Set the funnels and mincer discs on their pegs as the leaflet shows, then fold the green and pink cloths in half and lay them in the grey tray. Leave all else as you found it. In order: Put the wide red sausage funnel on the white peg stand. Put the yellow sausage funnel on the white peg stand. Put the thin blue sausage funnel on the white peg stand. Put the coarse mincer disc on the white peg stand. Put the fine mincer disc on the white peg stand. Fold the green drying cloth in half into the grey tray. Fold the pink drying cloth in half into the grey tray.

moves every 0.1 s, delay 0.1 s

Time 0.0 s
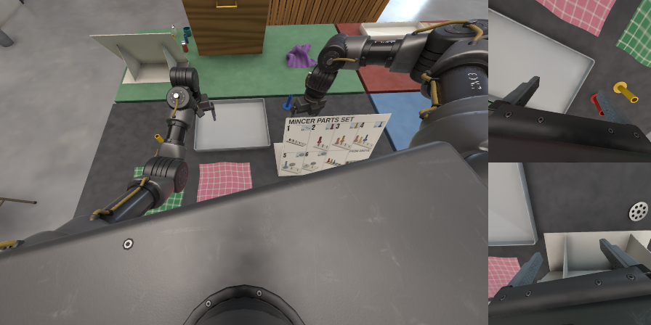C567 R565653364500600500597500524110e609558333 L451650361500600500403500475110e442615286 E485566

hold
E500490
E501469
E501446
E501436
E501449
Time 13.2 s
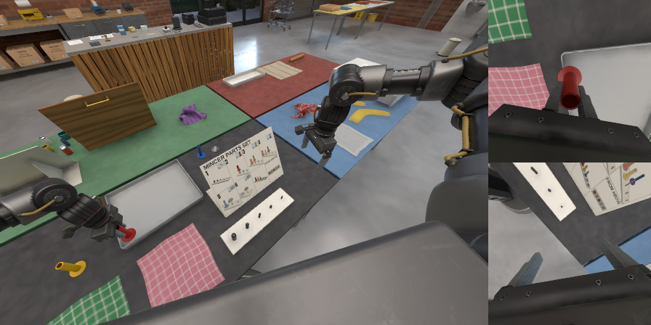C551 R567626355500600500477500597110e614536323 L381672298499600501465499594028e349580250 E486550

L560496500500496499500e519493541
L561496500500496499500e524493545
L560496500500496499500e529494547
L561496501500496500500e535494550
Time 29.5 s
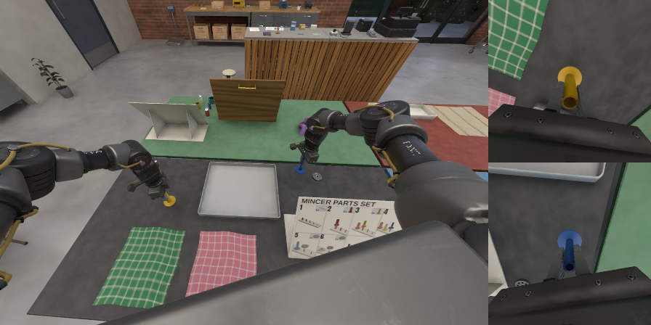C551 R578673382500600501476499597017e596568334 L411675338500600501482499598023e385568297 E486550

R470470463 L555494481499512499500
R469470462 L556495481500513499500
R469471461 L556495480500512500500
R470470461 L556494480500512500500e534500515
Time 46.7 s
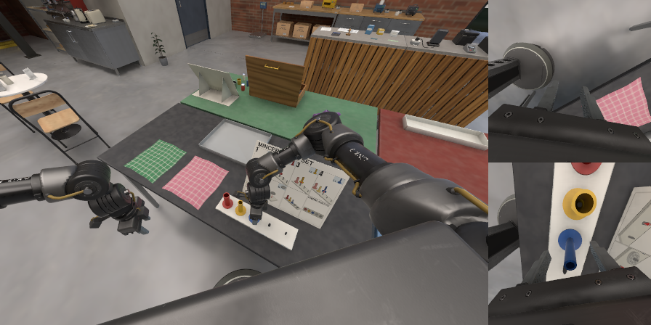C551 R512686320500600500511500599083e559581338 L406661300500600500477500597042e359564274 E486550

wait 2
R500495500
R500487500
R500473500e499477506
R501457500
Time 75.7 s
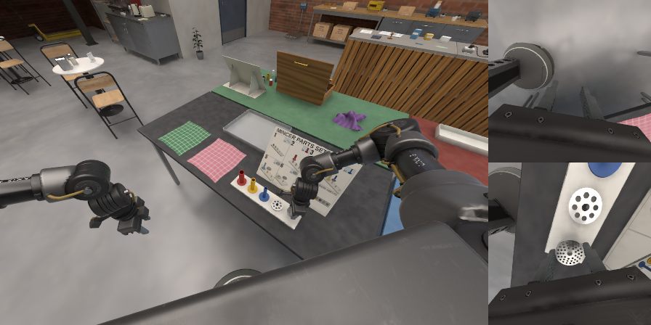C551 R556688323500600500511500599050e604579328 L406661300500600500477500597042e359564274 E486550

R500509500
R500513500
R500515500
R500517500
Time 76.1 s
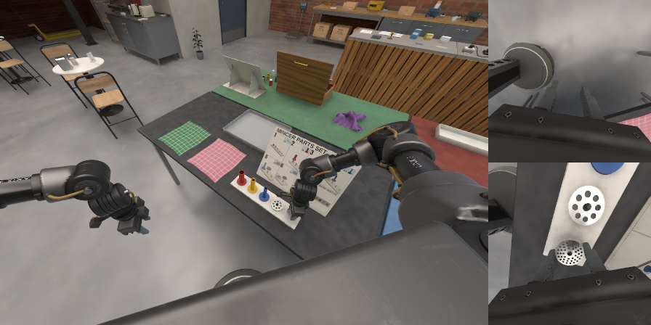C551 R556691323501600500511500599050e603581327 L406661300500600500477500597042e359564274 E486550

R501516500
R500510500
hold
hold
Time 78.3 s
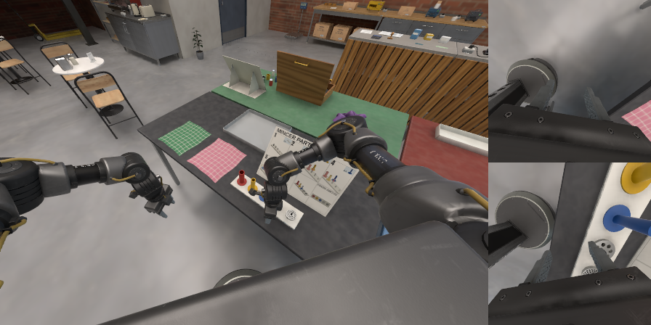C551 R524685320500600500522500598070e573584336 L415679325500600500526500597057e379574291 E486550

R441500493500506500500 L507511517501510500500
R440500492500506500500e441506493 L502506508
R439499492500506500500e442502491
R440499492500505500500 L499500500
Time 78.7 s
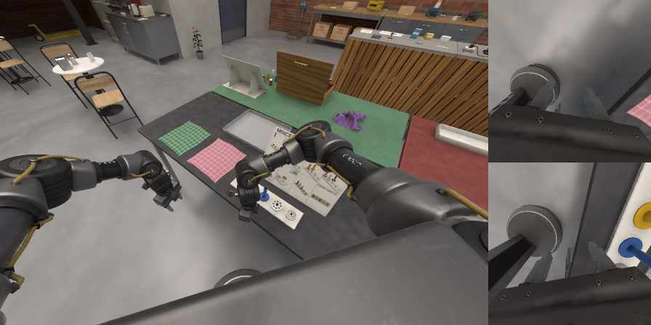C551 R500685317500600500529500596070e550587335 L418684333500600500540500592057e387577295 E486550

R441499493500505500500
R442499493500505501500
R447500494500505501500
R457500494501505501500
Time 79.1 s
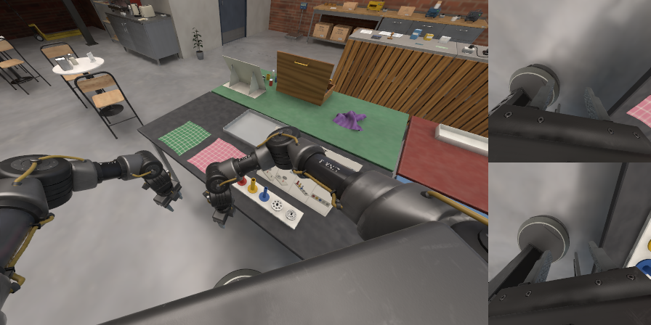C551 R477685315500600500536500593070e528588330 L418685333500600500540500592057e387577296 E486550

R471499496501503500500
R486499498
hold
hold
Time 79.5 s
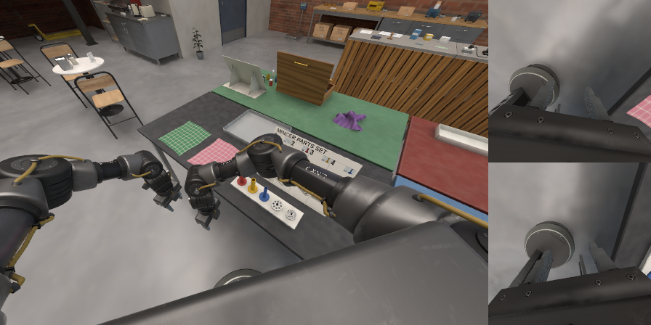C551 R464684313500600500540500591070e517589324 L418685333500600500540500592057e387577296 E486550

hold
R500500500
B502500503
B508500511
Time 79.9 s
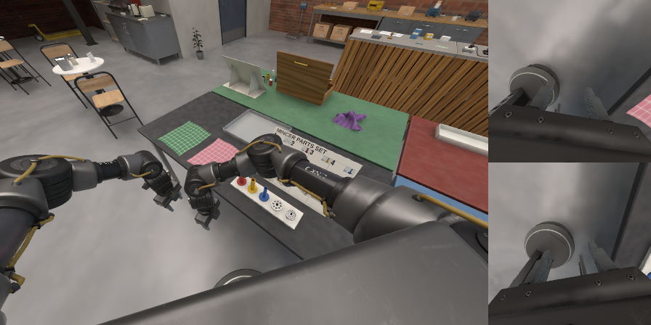C551 R463684313500600500540500592070e516589324 L418685333500600500540500592057e387577296 E486550

B516500522
L498501501 B525501534
R498502502 B533501544
R497501502 B539502552
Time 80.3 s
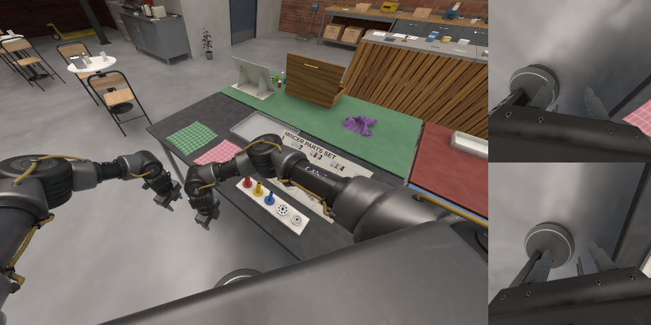C551 R463684314500600501540500592070e516589325 L418684334500600501540499592057e386578297 E486550

B546502561
L499500499 B551503569
R499500500 B554504574
B556504578
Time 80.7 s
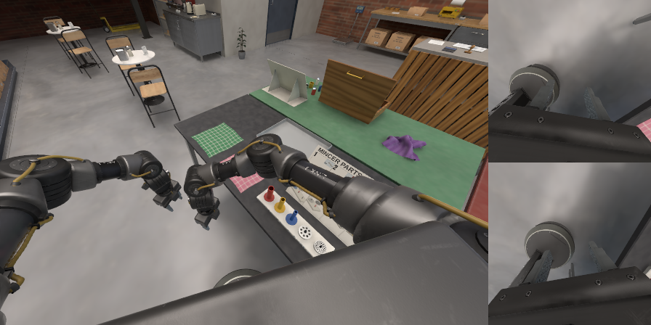C551 R463684313500600500540500592070e516589324 L418684333500600500540500592057e386577296 E486550

L498501500 B557504576
R499500499 B557504576
B555504576
B552504571
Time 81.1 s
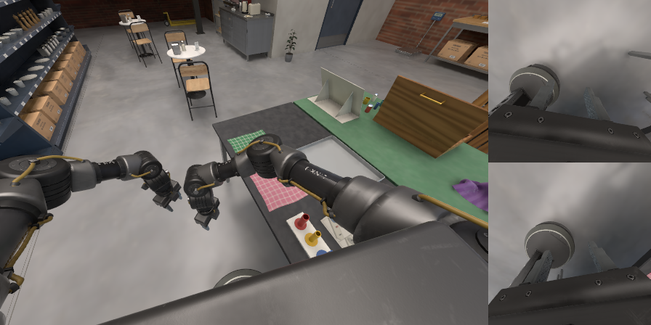C551 R463684313500600500540500592070e516589323 L418685333500600500540500592057e386577295 E486550

B548503565
B544503559
B537502550
L501499500 B530502540
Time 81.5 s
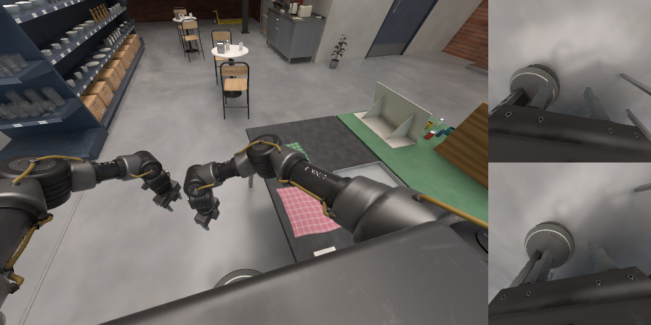C551 R463685313500600500540500592070e516589323 L418685333500600500540500592057e387577295 E486550

R502499499 L502498499 B522501529
B513501517
R503499499 L503498499
B503501497
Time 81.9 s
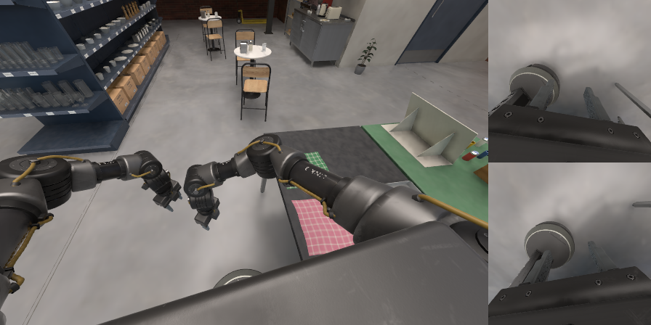C551 R464685313500600500540500592070e517589323 L418685333501600500540500592057e387577295 E486550

B507501488
B512501478
L500502503 B517500467
L501502503499501500500 B522500456
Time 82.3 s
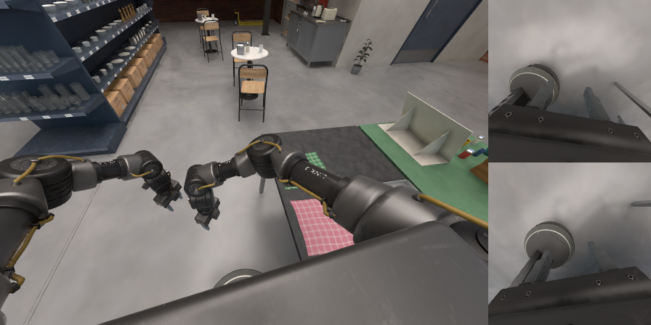C551 R463684314500600501540499592070e516589325 L418684334500600501540499592057e387578297 E486550

R502500502 L502500502 B528499448
B531499439
B534498432
R501500500500501500500 L501500501 B537498426
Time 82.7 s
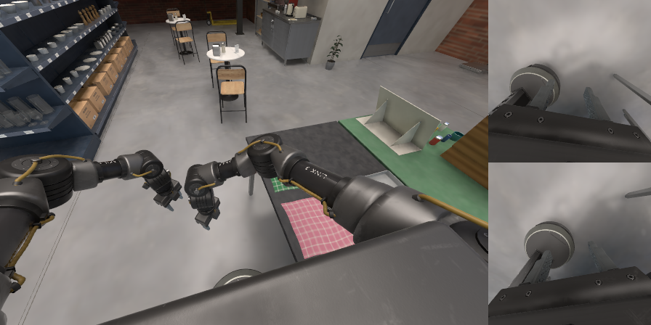C551 R464684314500600500540500592070e517589324 L418684334500600500541500591057e388577296 E486550

B540497422
B543497418
B545496414
L502500500 B545496413
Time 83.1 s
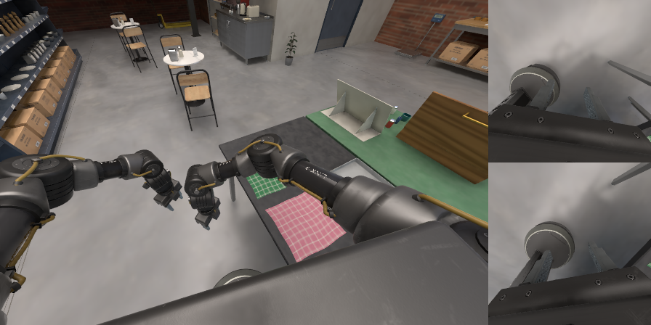C551 R464684314500600501541499591070e517589324 L419684334501600500541500591057e388577297 E486550

B545496413
L502499499 B546496415
R501500499 B545496416
B543496420
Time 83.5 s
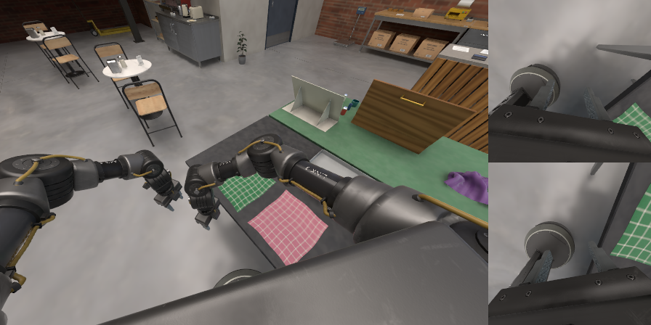C551 R464684313500600500541499591070e517589324 L419684334500600500541500591057e388577296 E486550

B542496423
B539496430
B536496436
L500499499 B532497444
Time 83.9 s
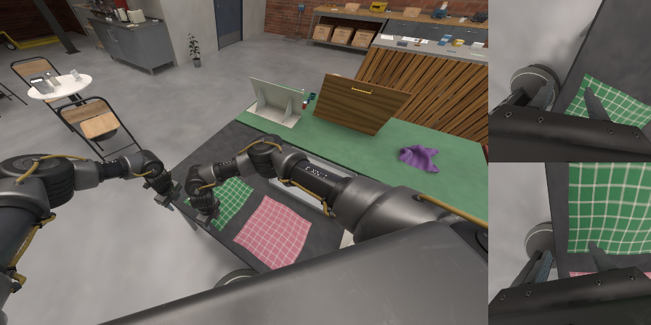C551 R464685313500600500541500591070e517589323 L419685333500600500541500591057e388577296 E486550

B529497451
R499499498 L499499498 B524498459
B519498467
L499499498 B515498475
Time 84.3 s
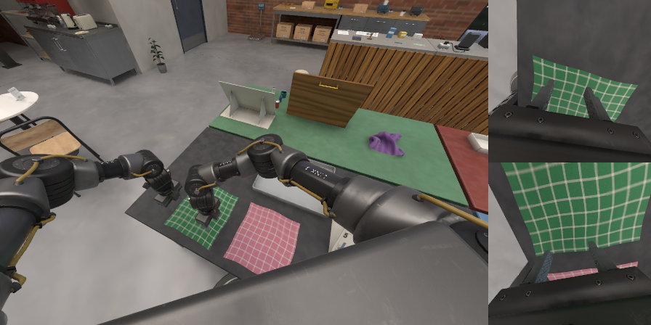C551 R464685313500600500541500591070e517589323 L419685333500600500541500591057e388577296 E486550

B510498483
R499499498500499500500 L499499498 B505498492
hold
hold
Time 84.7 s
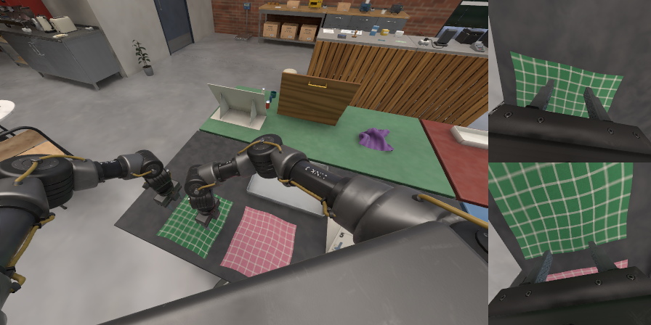C551 R463685313500600500541500591070e516589323 L418684333500600500541500591057e387577295 E486550

hold
hold
hold
hold
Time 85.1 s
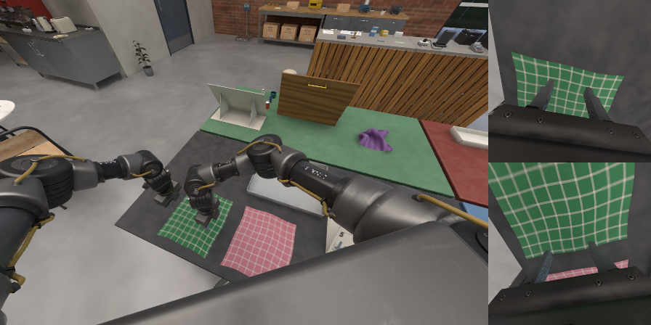C551 R463684313500600500540500592070e517589324 L418684333500600500541500591057e387577296 E486550

hold
hold
R501504500500500500487 L500504499 B500500500
R502511500 L501511498
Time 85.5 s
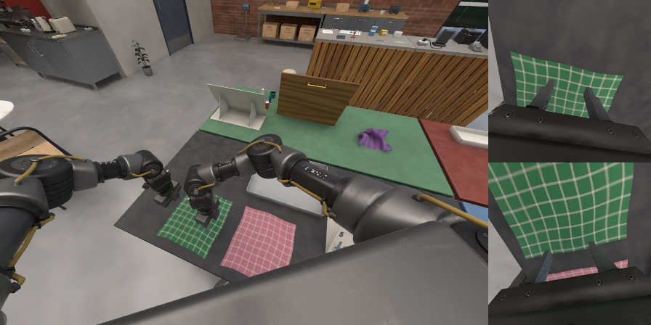C551 R463684313500600500540500592070e517589324 L418684333500600500541500591057e387577296 E486550

R504521501 L502521497500499500500
R504528500500499500500 L503528497
R503528500 L502529497
R501524500 L501525498
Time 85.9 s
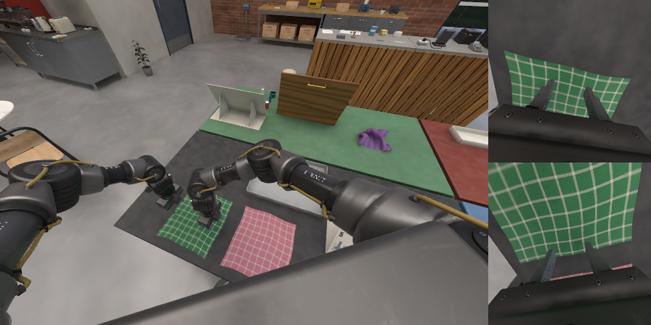C551 R465692313500600500540500592057e517593322 L419692332500600500540500592057e389583295 E486550

R501517500 L500517500
R500512500 L501511500
R500507500 L500506500
R500505500 L500505499
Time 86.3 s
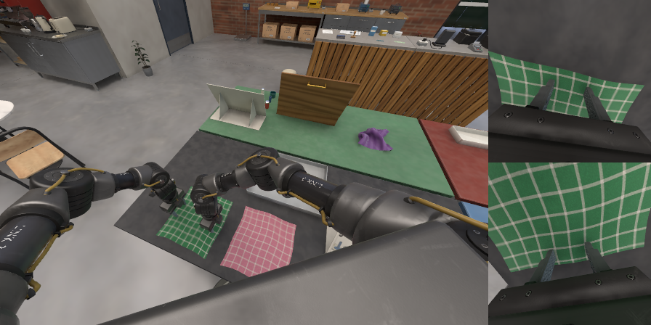C551 R465699313500600500540500592057e516598319 L419699332500600500540500592057e393588295 E486550

hold
L500501500
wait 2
R500501500 L500501500
R500502500 L500502500
hold
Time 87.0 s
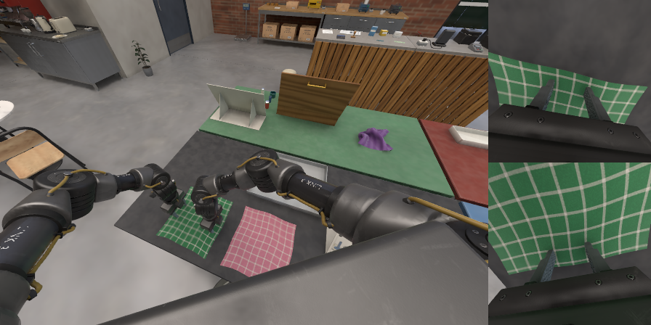C551 R465701313500600500540500592057e516599318 L419701332500600500540500592057e393589295 E486550

hold
R501502500500500500490 L499502500500500500490
R501502499500500500490 L499503501500500500490
R501502499500500500490 L499503501500500500490
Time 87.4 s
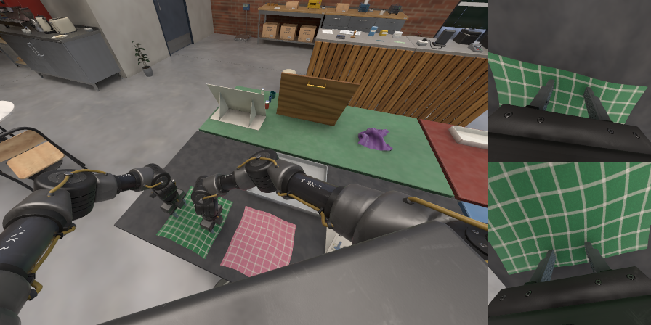C551 R465701314500600500540500592055e516599318 L419701332500600500540500592057e393589295 E486550

R501502500500500500490 L499503500500500500490
R501502501500500500490 L500503500500500500490
R501502501500500500490 L500502500500500500490
R501502501500500500490 L500502500500500500490
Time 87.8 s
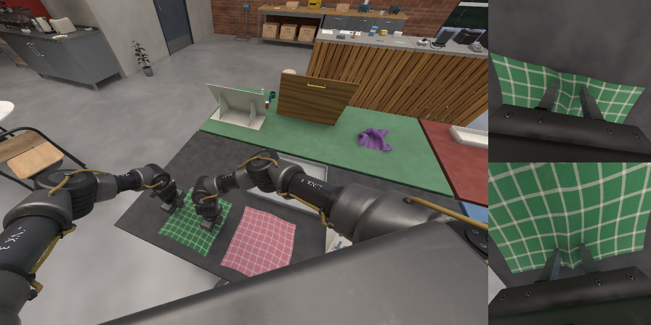C551 R465701313500600500540500592036e516599319 L419701332500600500540500592039e393589295 E486550

R501501501500500499490 L500501500500500500490
R501500501500500499490 L499500500500500500490
R501499500500500500494 L499499500500500500490
L500499500500500500493
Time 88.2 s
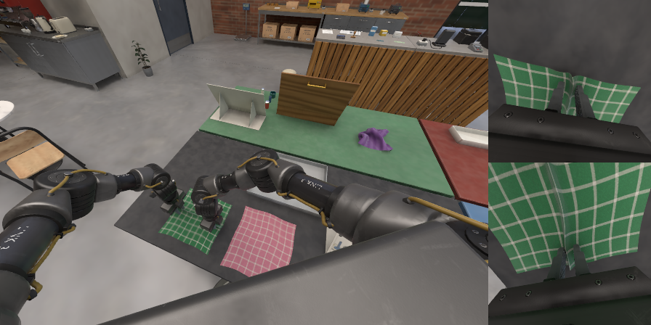C551 R465701313500600500540500592017e516599318 L419701332500600500540500592019e393589295 E486550

hold
hold
hold
R500499500500500500494 L500499500500500500488
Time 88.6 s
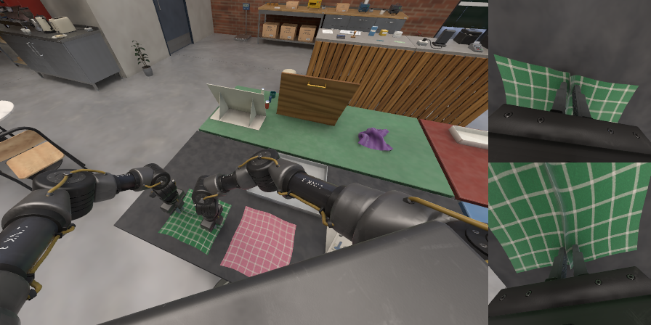C551 R465700313500600500540500592013e517599319 L419700332500600500540500592012e393589295 E486550

R500499500500500500488
hold
R500499500
hold
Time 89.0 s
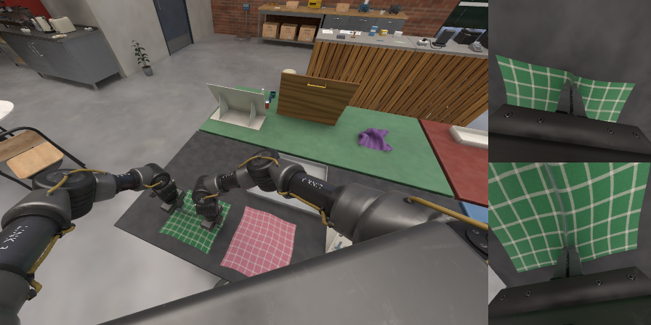C551 R465700313500600500540500592003e517599319 L419700332500600500540500592002e393589295 E486550

hold
hold
R500494500501499500500 L500492500501499500500
R501486501502499500500 L499483499502499501500
R501476502504498501500e504484512 L499471498504498501500
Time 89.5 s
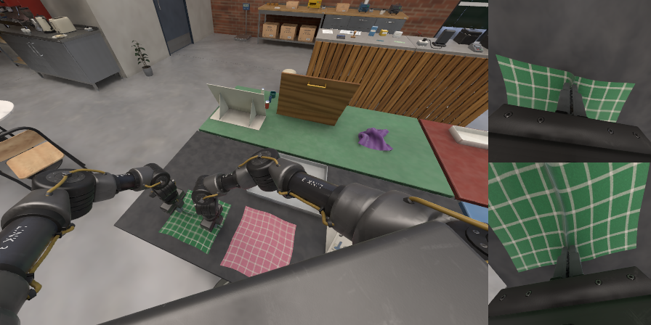C551 R465699313500600500539500592003e517598319 L419699332500600501540500592002e392588295 E486550

R501469502505498501500e504479514 L500464497505497501500e478474497
R501460503506497502500e504474515 L499453497506496501500e475467497
R501455503507496502500 L499448496507496502500
R502452504508495501500 L499445497508496502500
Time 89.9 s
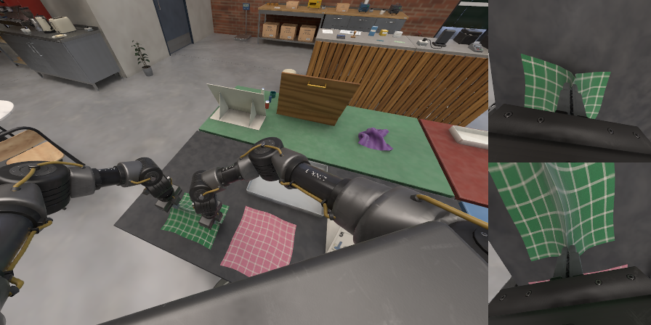C551 R465687314498600507537494593003e519590324 L418685331498600507536494593002e384578293 E486550

R501451506508496501500e494458512 L500445498508496502500
R502452511508496501500e491448511 L501445503508496501500
R504454517508496501500e495444511 L502447509508496501500
R506458527508495501500e503453510 L504452517508495501500
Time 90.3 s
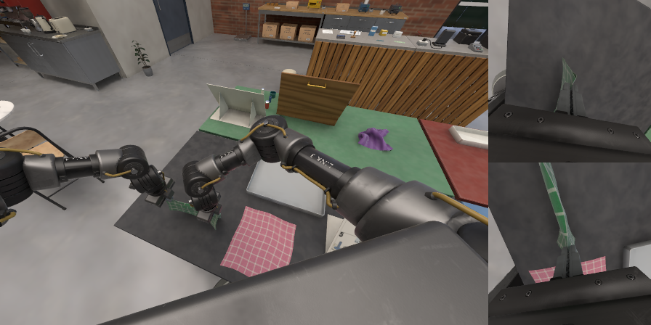C551 R466668317495598518531485594003e518575330 L418664331495598518531484594002e376565291 E486550

R508464537508493500500 L506459525508493501500
R510472549509491499500 L508469532508492500500
R512479556509490499500 L508478537508490499500
R512487559509490499500 L509488540509490499500
